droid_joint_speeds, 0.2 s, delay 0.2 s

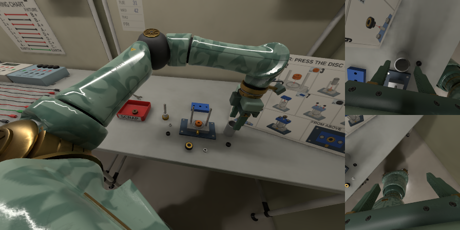R joints 146 45 -102 100 -104 129 -171, 464 -227 263, 0 0 -100, 0 -100 0, 110. L joints 118 19 -102 83 136 -103 35, 562 77 80, 0 0 -100, -85 -52 0, 56. Torso joints 218. Base. Head 42 44. Camera 181 55 396, 54 48 -69, 67 -75 0

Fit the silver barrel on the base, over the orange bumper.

[0.00, 0.00, 0.00, 0.00, 0.00, 0.00, 0.00, 0.00, -0.11, 0.00, -0.02, 0.01, -0.15, 0.10, -0.03, 0.49, 0.000, 0.000, 0.000, 0.00, 0.00, 0.00]
